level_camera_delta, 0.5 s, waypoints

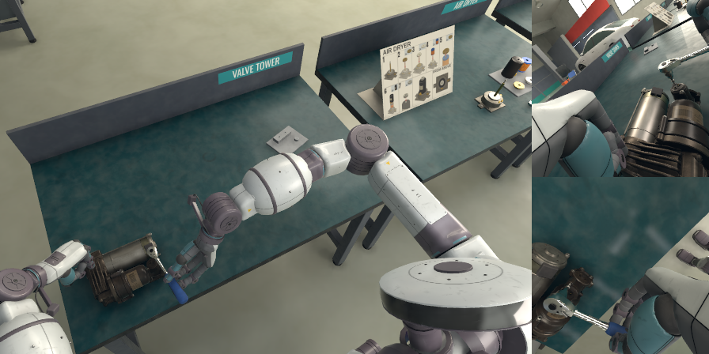R -204 1002 364, -72 32 -61, 34 94 8, 12, tips 22 40 153, 34 71 154, 9 75 154. L -462 1038 409, 6 98 19, -34 20 -92, 0, tips 30 -55 100, 25 -63 155, 8 -54 93. Base. Camera 1134, 4 81 58, 100 -5 0

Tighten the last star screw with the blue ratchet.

R440506477499570498488t515548475i497487495m498472483 L498522500497499501500t500500500i499495501m500500500 B500500500
